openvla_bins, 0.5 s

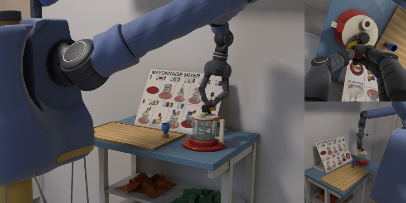R 245 1 1759, -16 97 19, -96 -20 19, 1, tips 0 -11 175, 15 9 176, -15 16 178. Camera 514, 0 -98 -19

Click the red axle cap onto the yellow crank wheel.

128 121 127 128 128 128 0 128 126 129 128 129 129 128 130 129
